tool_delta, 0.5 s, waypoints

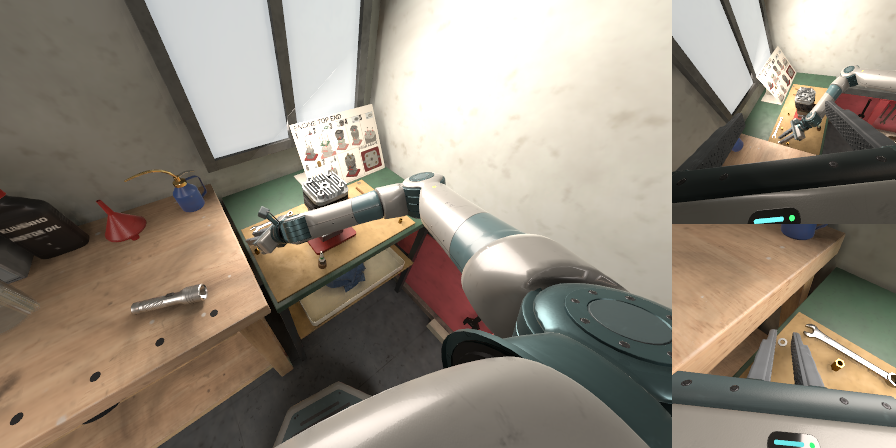R -288 608 497, -72 59 35, 44 1 90, 23. L -363 -6 230, 45 52 72, 85 1 -53, 128. Base. Head -24 47. Camera 644, 0 73 68, 100 0 0

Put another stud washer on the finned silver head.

R495500515499500499500 L500500500500500500500 B500500500
